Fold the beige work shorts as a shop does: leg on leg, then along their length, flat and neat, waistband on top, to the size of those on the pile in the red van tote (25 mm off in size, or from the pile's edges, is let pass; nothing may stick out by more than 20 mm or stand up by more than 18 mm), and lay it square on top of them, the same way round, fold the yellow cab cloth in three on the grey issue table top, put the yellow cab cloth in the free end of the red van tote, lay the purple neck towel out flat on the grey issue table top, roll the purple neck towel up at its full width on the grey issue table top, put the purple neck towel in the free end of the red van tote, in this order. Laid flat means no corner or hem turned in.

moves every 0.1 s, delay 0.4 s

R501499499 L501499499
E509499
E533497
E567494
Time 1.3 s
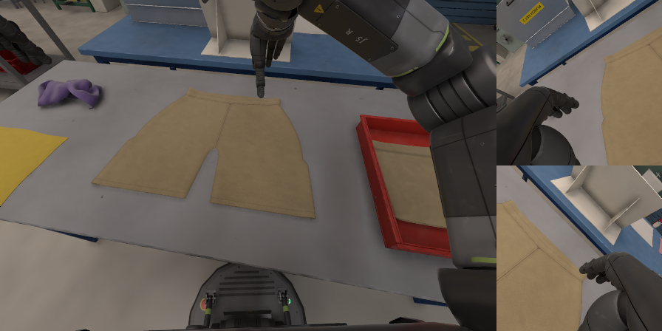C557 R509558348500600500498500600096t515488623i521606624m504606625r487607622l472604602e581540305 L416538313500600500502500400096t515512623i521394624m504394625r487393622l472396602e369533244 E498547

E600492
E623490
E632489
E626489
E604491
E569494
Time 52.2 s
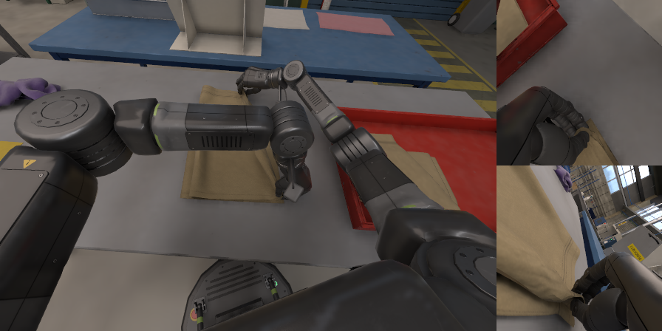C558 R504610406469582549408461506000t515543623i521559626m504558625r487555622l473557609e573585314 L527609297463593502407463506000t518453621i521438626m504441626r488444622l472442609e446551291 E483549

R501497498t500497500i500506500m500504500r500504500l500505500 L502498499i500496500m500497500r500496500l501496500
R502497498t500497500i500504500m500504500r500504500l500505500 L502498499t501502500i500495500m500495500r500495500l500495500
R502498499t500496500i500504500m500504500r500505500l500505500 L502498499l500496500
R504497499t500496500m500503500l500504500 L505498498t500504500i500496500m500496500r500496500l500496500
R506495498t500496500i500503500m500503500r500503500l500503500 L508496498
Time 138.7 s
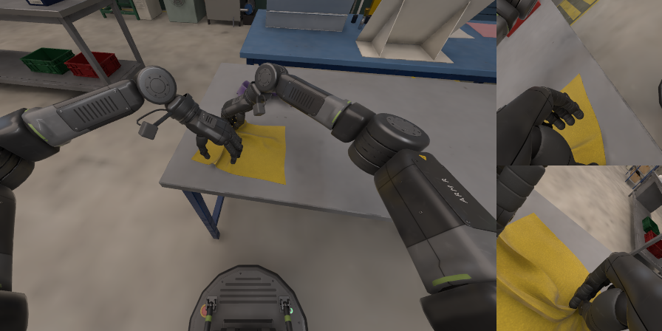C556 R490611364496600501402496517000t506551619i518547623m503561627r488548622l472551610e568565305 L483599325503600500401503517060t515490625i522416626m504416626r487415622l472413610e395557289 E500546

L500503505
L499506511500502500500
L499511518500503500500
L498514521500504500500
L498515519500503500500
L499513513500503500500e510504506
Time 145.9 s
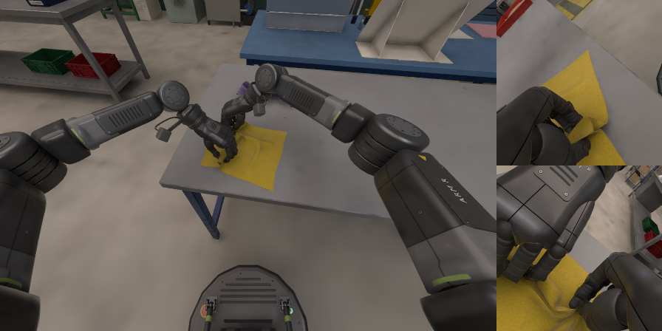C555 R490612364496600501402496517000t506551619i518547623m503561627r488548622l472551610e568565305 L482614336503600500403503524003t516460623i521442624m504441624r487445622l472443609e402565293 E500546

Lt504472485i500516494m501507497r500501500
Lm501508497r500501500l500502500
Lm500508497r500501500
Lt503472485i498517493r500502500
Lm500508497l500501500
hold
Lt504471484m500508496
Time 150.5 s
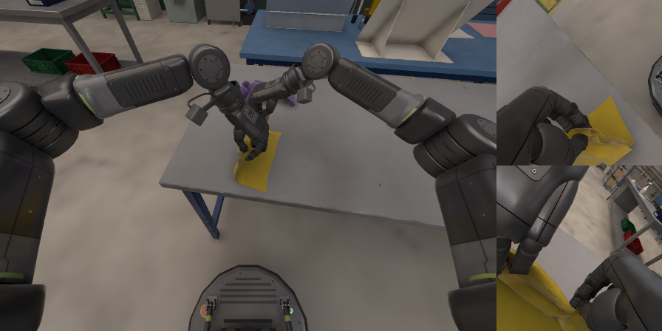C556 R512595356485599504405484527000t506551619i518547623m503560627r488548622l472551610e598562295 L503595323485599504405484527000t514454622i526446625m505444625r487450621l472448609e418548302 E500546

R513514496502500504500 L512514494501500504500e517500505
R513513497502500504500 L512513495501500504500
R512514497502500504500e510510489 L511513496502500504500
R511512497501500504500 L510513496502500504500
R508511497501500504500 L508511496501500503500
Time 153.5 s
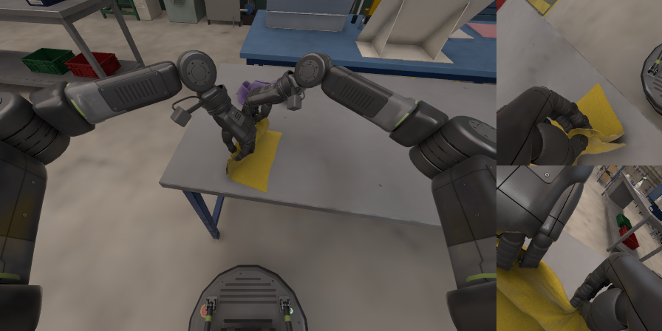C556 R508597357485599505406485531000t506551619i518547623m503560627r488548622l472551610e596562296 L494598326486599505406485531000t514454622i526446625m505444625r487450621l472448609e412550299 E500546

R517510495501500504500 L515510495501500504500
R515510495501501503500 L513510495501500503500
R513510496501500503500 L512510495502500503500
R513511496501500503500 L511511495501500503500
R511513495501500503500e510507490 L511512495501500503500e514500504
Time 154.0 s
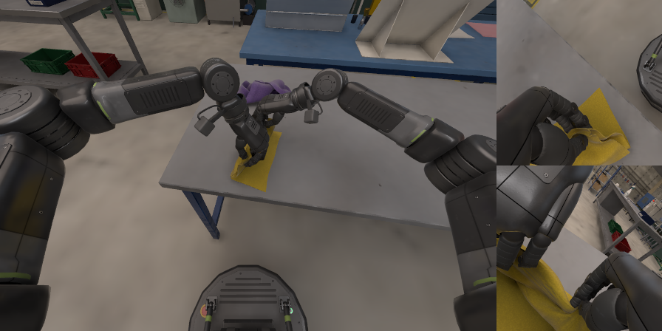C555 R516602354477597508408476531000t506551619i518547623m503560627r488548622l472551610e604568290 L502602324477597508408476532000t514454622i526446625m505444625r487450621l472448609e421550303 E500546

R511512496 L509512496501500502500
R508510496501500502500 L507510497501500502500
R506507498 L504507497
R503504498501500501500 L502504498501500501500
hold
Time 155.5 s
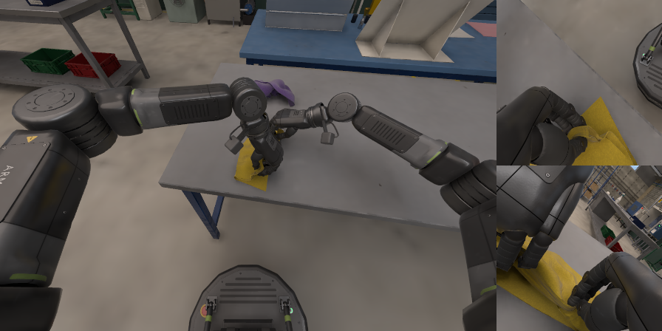C556 R524610352471595510410469532000t509546621i521552624m504560626r488555622l472558609e610573283 L509610322471595510410469532000t514459623i521443625m504443625r487444621l472443609e429551305 E500546

Rt498498499i500502499m500505500r500505500l500505500 L500498499t500503500i500496500m500495500r500496500l500496500
R501498498 L501498499i500497500r500496500l500497500
R501498498t499497500i500503500m500504500r500504500l500504500 L502498499t500505500i500495500m500495500r500494500l500495500
R502497498t500497500i500504500m500504500r500504500l500504500 L502498499r500496500
R502497498t500495500i500505500m500505500r500505500l500505500 L502497498t500505500i500496500m500496500r500496500l500496500
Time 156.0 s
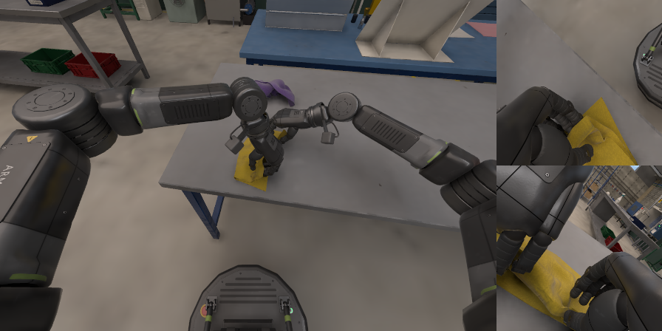C556 R524610352471595510410469531016t516531625i521562625m504562625r488562622l472564609e611573283 L510610322471595510410469531015t515468624i521438625m504438625r487438622l473436609e429551305 E500546

R502497498i500504500m500504500r500504500l500504500 L502497498i500496500m500497500r500497500l500496500
R503497498t500496500i500504500m500504500r500504500l500504500 L503497498t500504500i500496500m500496500r500496500l500496500
R506497497t500497500 L506498497l500497500
R510497496t500496500i500503500m500503500r500503500l500503500 L510497496t500504500i500497500m500497500r500497500l500497500
R514497495 L515497495
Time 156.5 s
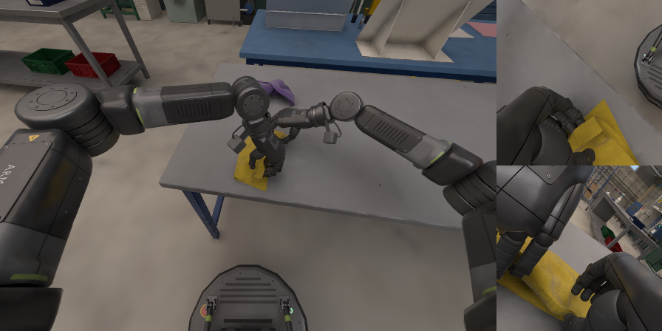C556 R526609351471595510410469531027t515526624i521568625m504568625r488569622l472571610e611573282 L511610322471595510410469531028t515475624i521432625m504432625r487431622l473430609e430551305 E500546

R516496495i500502500m500502500r500502500l500502500 L519496495i500498500m500498500r500498500l500498500
R516494495 L521494495
R515491496 L520491495
R514487496 L518487496
R512485495499503499500t500499500i500501500m500501500l500501500 L513484497500497499500t500501500i500499500m500499500r500499500l500499500e511490500
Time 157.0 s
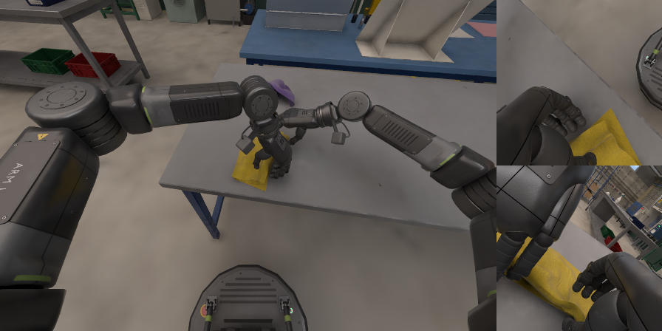C556 R531608350471595510410469531036t515521624i521572625m504572625r488573622l472575610e615573279 L517609320471595510410469532036t515479624i521428625m504428625r487427622l473425609e436550306 E500546

R511484494499507498500 L506484498501491496500e497489499
R510485493498511497500t500498500i500501500r500501500l500501500 L498484500501485494500t500501500i500499500m500499500l500499500
R509486492497513497500t500499500 L492485500501482494500t500501500
R508487491497514497500t500499500i500501500m500501500r500502500l500501500 L490484501501481494500t500502500i500499500m500499500r500499500l500499500
R508486490497514496500t500499500r500501500 L487484502501481493500t500501500
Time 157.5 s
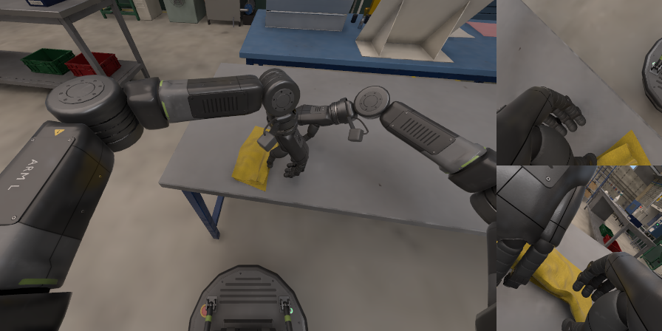C555 R538603348472596511411470535038t515521624i521573625m504573625r488574622l472576610e619570275 L525603319472596509408470527038t515480624i521426625m504426625r487426622l473424609e441547307 E500546

R508487489497514496500t500498500i500501500m500502500r500501500l500502500 L484484503501481493500t500501500i500499500m500499500r500499500l500498500
R507487488497514496500 L480484503501481493500t500501500r500499500l500499500
R506487487497514497500i500501500r500501500 L476484503501481493500t500502500i500499500m500499500r500499500l500499500e466490490
R506487486497514496500i500501500e507486492 L471484504501481493500l500499500e464490488
R506487485497514496500t500499500i500502500m500501500r500502500l500501500 L466484505501481494500i500498500m500499500r500498500e462491485
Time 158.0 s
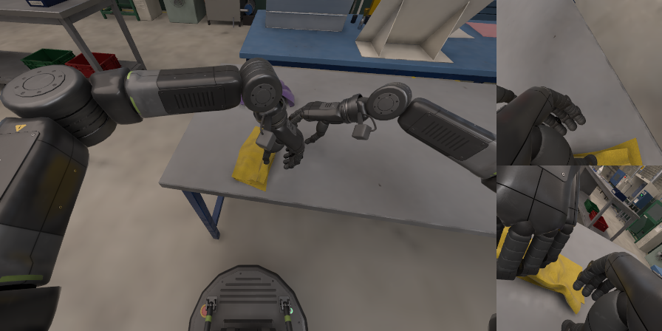C555 R543597344480597511420477556041t515519624i521575625m504575625r487575622l472577610e624563270 L520596320480598503402481497041t515481624i521425625m504425626r487425622l472423609e429544305 E500546

R505487484497514496500r500501500 L462484506501481494500i500499500m500499500l500499500e459495482
R504488483497514496500t500498500m500501500r500501500l500502500 L457484507501481494500t500501500i500499500m500498500l500499500e457496478
R503488482497514496500r500501500 L451483508501481493500m500499500l500499500e452498472
R501489483497513497500i500501500m500501500 L452484507500483494500t500501500i500499500m500499500l500499500
R501491486498511498500 L458488505500486495500
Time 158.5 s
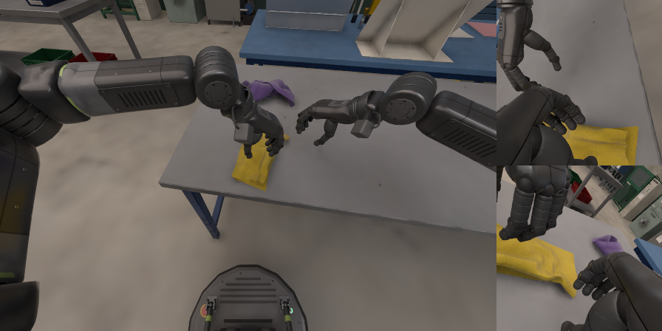C556 R547592338489599510434485574044t515517624i521577625m504576625r487577622l472579610e628557266 L507589322491600500406492466044t515483624i521423625m504424626r487423622l472421609e411539299 E500546

R501494490499507498500 L472492503500491498500
L486496502
L497498500500499500500
hold
hold
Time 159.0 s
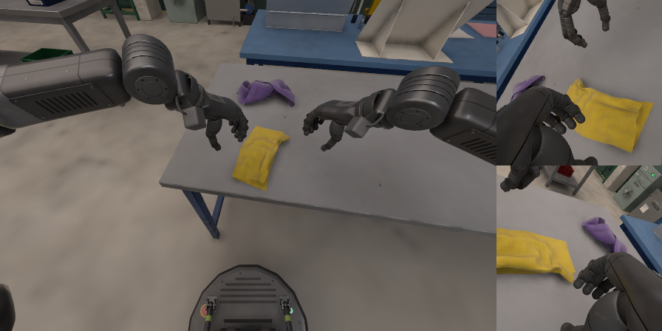C555 R548588331495600508449490586046t515516624i521578625m503578625r487578622l472580610e629554265 L487583326500600500418500443046t515484624i521423625m504422626r487422622l472420609e393540287 E500546

hold
hold
R498499499 L499499499
R497499499499500500500 L498499499
hold
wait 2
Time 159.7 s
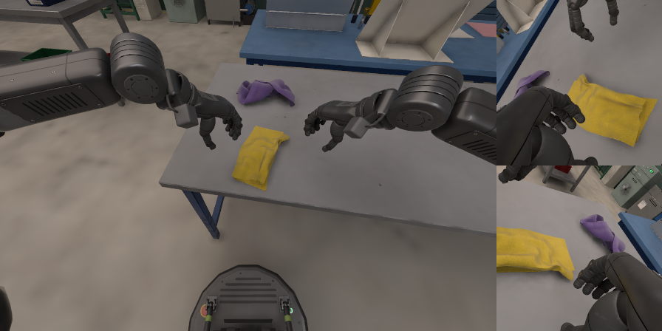C556 R548587331496600508450491586047t515516624i521578625m503578625r487578622l472580610e629554265 L487583326500600500418500442046t515484624i521423625m504422626r487422622l472420609e392540286 E500546

R497501503
R494505509500499500500t500501500i500499500m501499500r500499500l500499500
R491510517500498500500t501505500i500498500
R489512523500497499500t500502500m500498500r500498500
R488513525499497499500t501504500i500498500l500498500
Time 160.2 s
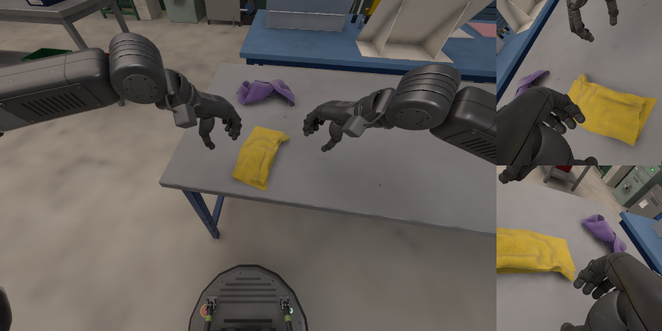C555 R548588331496600507450492586047t515516624i521578625m503578625r487578622l472580610e628554266 L486583326500600500418500442046t515484624i521423625m504422626r487422622l472420609e392540286 E500546

R488514525t501509499i500495500m500497500r500498500
R488514525499498500500t500501500i500499500m500499500
R487513525500497499500t500505499i500497500m500498500r500498500l500498500
R487513525500497499500t499496500i500501500m500499500
R488513524500498499500t500498500m500501500e482504518
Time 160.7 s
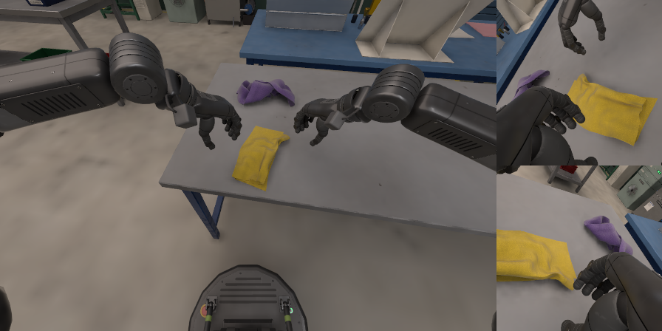C556 R543594341496600505446493584038t515522624i521574625m504575625r487576622l472578610e622557274 L486583326500600500418500442046t515484624i521423625m504422626r487422622l472420609e392540286 E500546

R490511520500498500500t500497501i500501500m500499500e485502514
R493507515m500499500
R496503508i500499500
hold
hold
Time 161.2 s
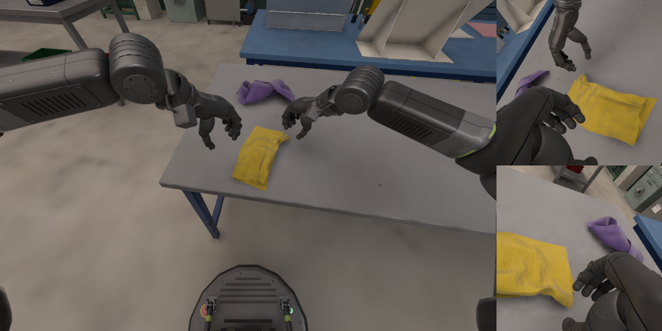C555 R537601353497600504443495582038t515521624i521574625m504574625r487574622l472576610e614560283 L486583326500600500418500442046t515484624i521423625m504422626r487422622l472420609e392540286 E500546

hold
R500499499
hold
R501499500
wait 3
R500502501500497500500
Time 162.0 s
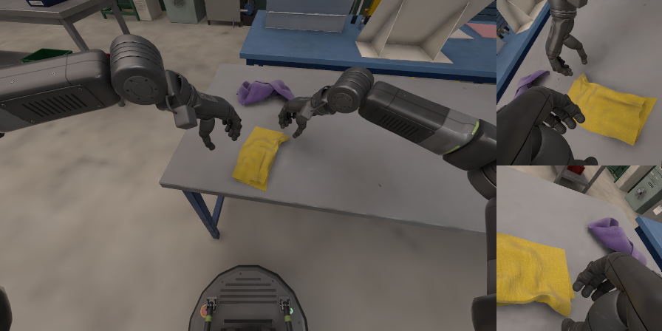C555 R536602356497600505442495582037t515521625i521573625m504573625r487574622l472576610e613561285 L486583326500600500418500442046t515484624i521423625m504422626r487422622l472420609e392540286 E500546

R499505503501495501500
R498510505501491501500
R498512506502489502500
R498513505502487502500
R498511503502488502500
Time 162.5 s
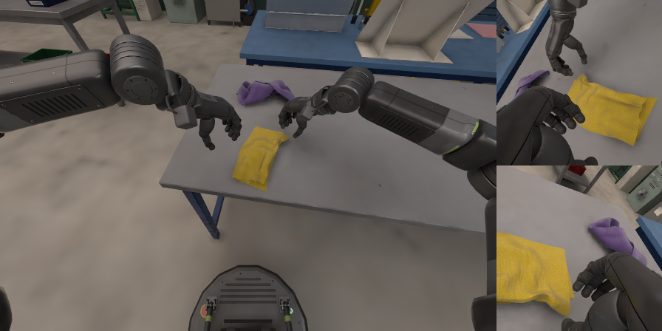C555 R537603357497600505440494580037t515521625i521573625m504573625r487574622l472576610e613561285 L486583326500600500418500442046t515484624i521423625m504422626r487422622l472420609e392540286 E500546

R499510501501491501500
R500509500
R500509499
R500509499
R500506499
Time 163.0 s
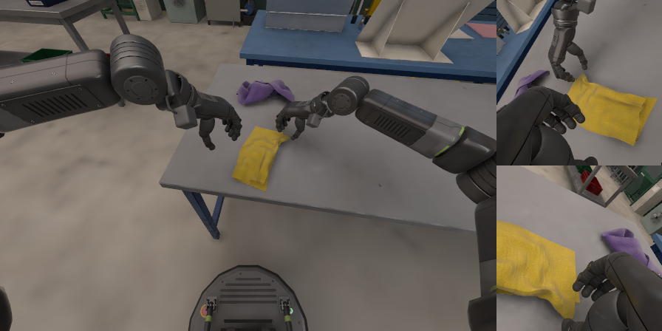C555 R536609359493600506426491567037t515521625i521573625m504573625r487574622l472576610e611565285 L486583326500600500418500442046t515484624i521423625m504422626r487422622l472420609e392540286 E500546

R500504499
hold
hold
Rt500502499r500497500l501497500
Rt500509499i500496500m500498500
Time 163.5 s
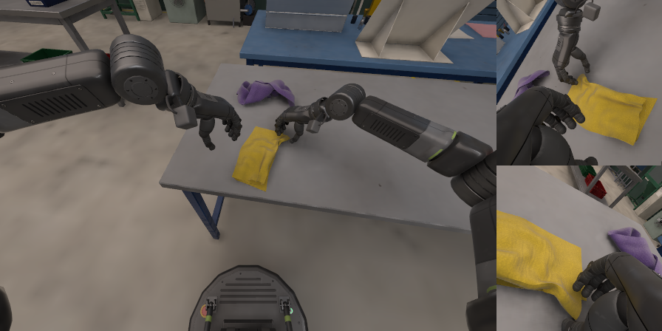C555 R536613359493600506426491566037t515521625i521573625m504573625r487574622l472576610e611567285 L486583326500600500418500442046t515484624i521423625m504422626r487422622l472420609e392540286 E500546

Rt501517496i500492499m500496499r500498500
Rt502522494i499489498m500494499r500496500l500496500
R500499499t502519494i499490497m500493498r500494500l500494500
Rt501509497i500493498m500495499r500494500l500494500
Rt500506498i500494499m500495499r500495500l500495500
Rt500502500i500497500m500497500r500496500l500496500
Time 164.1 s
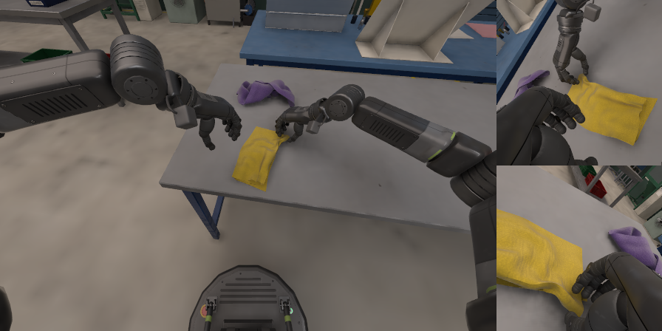C555 R536613359493600506426491566015t516537621i521565624m504569624r487570622l473573610e611567285 L486583326500600500418500442046t515484624i521423625m504422626r487422622l472420609e392540286 E500546

Rt501509497i500493498m500496499r500497500
Rt500507498m500497500r500497500l500497500
Rt501513494i500490497m500495499r500497500l500497500
Rt501512495
Rt502517492i499486496m500494499r500498500l500498500
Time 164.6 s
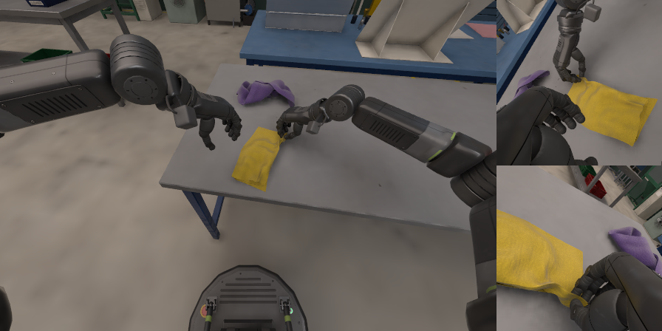C555 R536613359493600506426491566000t517546619i521560623m504561623r487562622l473564610e611567285 L486583326500600500418500442046t515484624i521423625m504422626r487422622l472420609e392540286 E500546

Rt502518491i499485495m500494499r500498500l500498500
Rt502519490i499483494m501494498r500497500l500497500
Rt502520489i499482493m501493497r500497500l500497500
hold
Rt502521489m500493498r500498500l500498500
hold
Ri499481492
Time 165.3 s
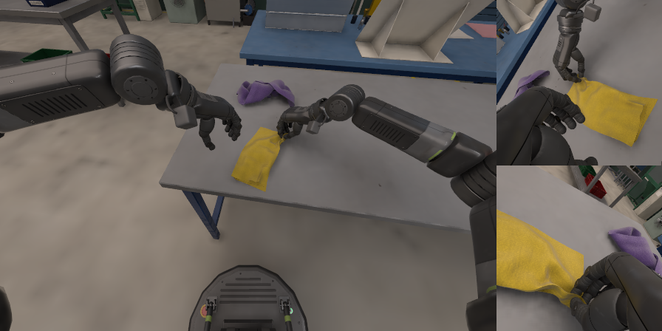C555 R536613359493600506426491566000t517548620i521560625m504557623r487557622l472559610e611567285 L486583326500600500418500442046t515484624i521423625m504422626r487422622l472420609e392540286 E500546

Rt502522488m500492497r500499500l500498500
Rr500499500
R499495500500498500500i499480493
R499491500500496500500i499479492r500499500
R497485501500493500500
R495482502500492499500t502523487m501492496r500498500l500499500
R493480503500491499500
R491481503500491499500i498479491
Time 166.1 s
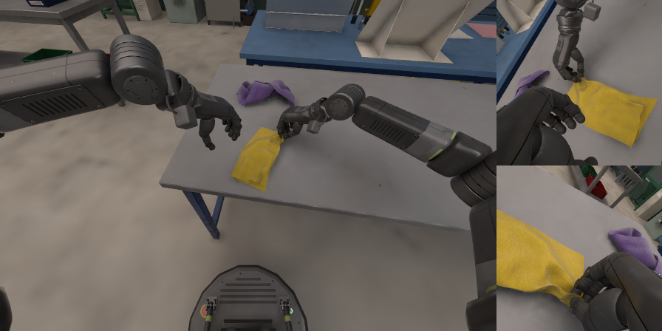C555 R536612359493600506424491565000t517548620i521560625m503555624r488554622l472555610e611567285 L486583326500600500418500442046t515484624i521423625m504422626r487422622l472420609e392540286 E500546

R487483504500491500500t502523487
R482483505500491500500
R477483507500491499500e478491517
R474484507500491499500e475490518
R472486508500491499500
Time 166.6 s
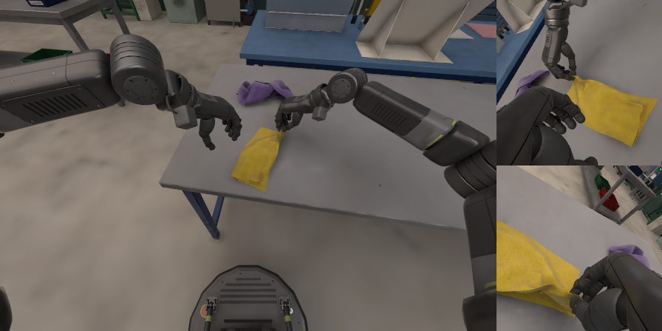C555 R532604361493600504416492553000t517549620i522560626m504555624r488552622l472554610e607564289 L486583326500600500418500442046t515484624i521423625m504422626r487422622l472420609e392540286 E500546

R474490507500492500500
R476494507500494500500
R479498506500495500500
R481500506500496500500
R483502505500497500500
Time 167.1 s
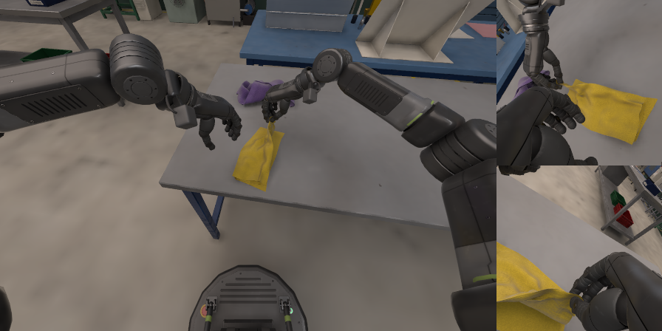C555 R520598365493600503409493540000t517549620i522560626m504555624r488552622l472554610e595561297 L486583326500600500418500442046t515484624i521423625m504422626r487422622l472420609e392540286 E500546

R490504503
R498505500501499501500
R508507497502499503500
R515509495502500504500
R520510494501500504500
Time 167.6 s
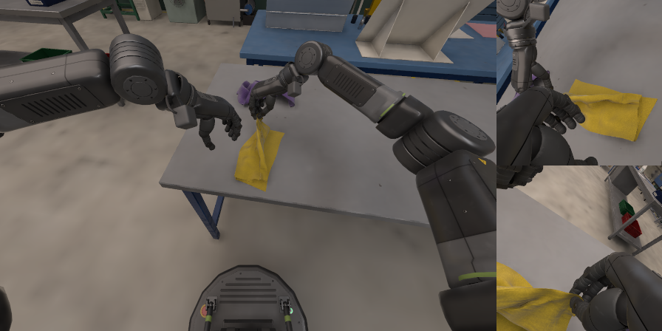C555 R512598368493600502406493534000t517549620i522560626m504555624r488552622l472554610e586561301 L486583326500600500418500442046t515484624i521423625m504422626r487422622l472420609e392540286 E500546

R520511494501500503500
R519511495501500503500
R517511495501500503500e515508491
R515510495501500503500e514507491
R514510495501500503500
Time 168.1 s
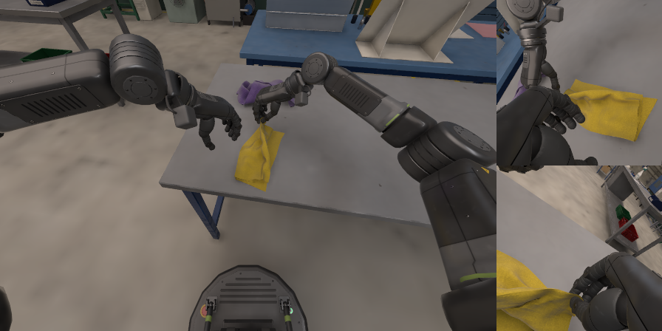C555 R517603366488599504407488533000t517549620i522560626m504555624r488552622l472554610e593566297 L486583326500600500418500442046t515484624i521423625m504422626r487422622l472420609e392540286 E500546

R513510495501500503500
R513510495501500503500
R510509496501500503500
R507506497
R504503498
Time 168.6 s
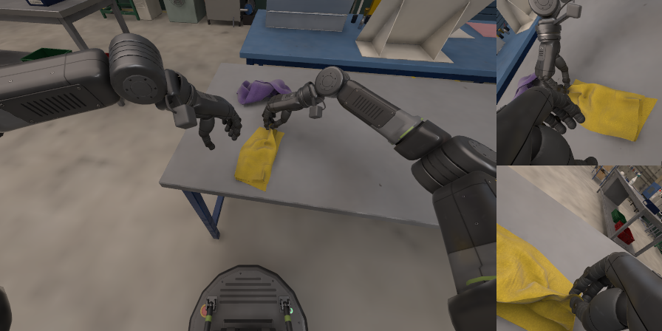C556 R525608364483598506407482533000t517549620i522560626m504555624r488552622l472554610e599570292 L486583326500600500418500442046t515484624i521423625m504422626r487422622l472420609e392540286 E500546

hold
R500499499
hold
hold
R502499498
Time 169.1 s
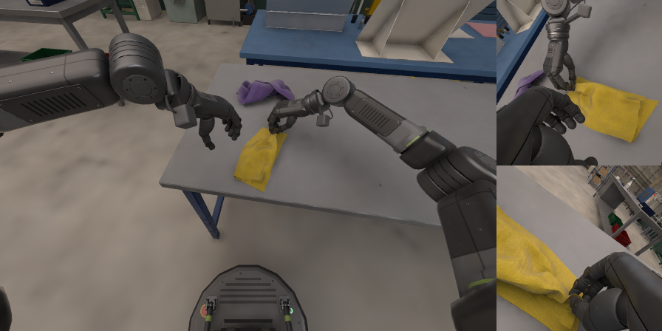C556 R528611363481598507408480533000t517549620i522560626m504555624r488552622l472554610e602573290 L486583326500600500418500442046t515484624i521423625m504422626r487422622l472420609e392540286 E500546

R506499497
R510499495
R512499494t502520489i498480492m501493497
R510499495t501514493i498484494m501495498
R506499497t500511495i497486495m501496498
R503499498t499506498i497489497m500498499r500502500l500501500
Rt498495501i499495498m500501500r500505500l500505500
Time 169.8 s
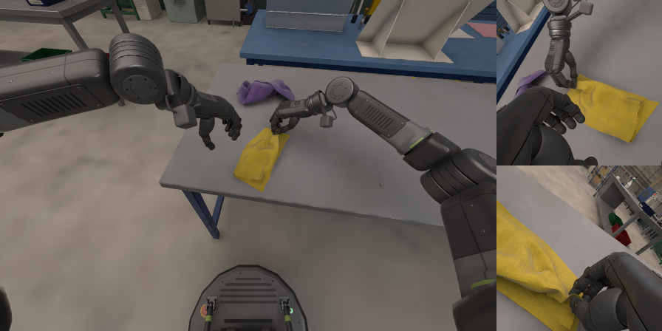C556 R531611362481598507408480533000t518549620i523560626m504555624r488552622l472554610e604573288 L486583326500600500418500442046t515484624i521423625m504422626r487422622l472420609e392540286 E500546

R501499499t498485503i500501499m500506500r500508499l500507500
R501498499t498484503i500502499m500506500r500508500l500505499
Rt499487503m500505501l500505500
Ri500503501m500503501r500504500l500505500
Rt500494500i500503500m500503500r500504500l500506500
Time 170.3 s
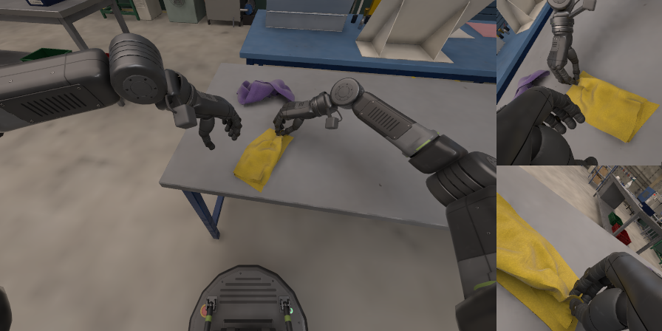C556 R533612361481598507408480533000t516542622i521558625m504557624r488557621l472559610e606573287 L486583326500600500418500442046t515484624i521423625m504422626r487422622l472420609e392540286 E500546

R500499499t500495500m500502500
hold
Rt500495500i500503500m500503500r500503500l500503500
R501498499t501494500i500503500m500503500
R502498499i500503500m500503500r500503500l501503500
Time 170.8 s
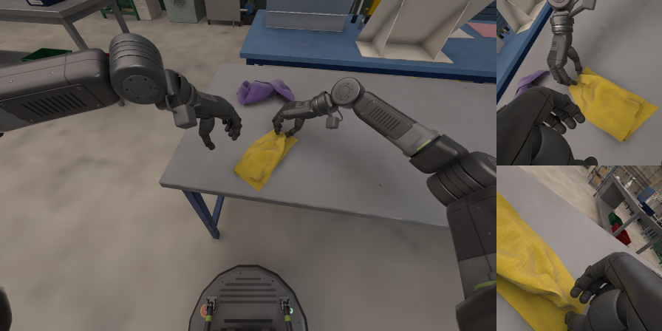C556 R533611361481598507408480533020t515529624i521563625m504564625r488565622l472566609e606573287 L486583326500600500418500442046t515484624i521423625m504422626r487422622l472420609e392540286 E500546

R503498498t500494500i500503500m500503500r500503500l501503500
R504497497t500494500i500504500m500504500r500504500l500504500
R508496496
R512494495
R515491493t500501500
